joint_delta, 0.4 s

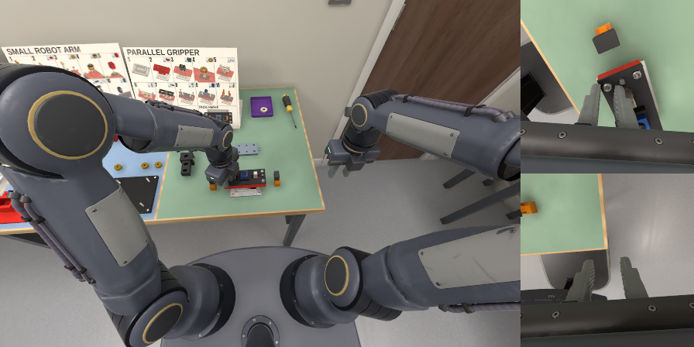R joints 14 1 18 120 -23 62 15, 337 -249 172, 0 0 -100, 0 -100 0, 32. L joints -39 32 -19 114 -12 44 94, 385 77 81, 0 0 -100, 88 -47 0, 16. Torso joints 432. Base. Head -4 58. Camera 41 -6 671, 53 -4 -85, -7 -100 0

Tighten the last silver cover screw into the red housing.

L499501500499501501503490
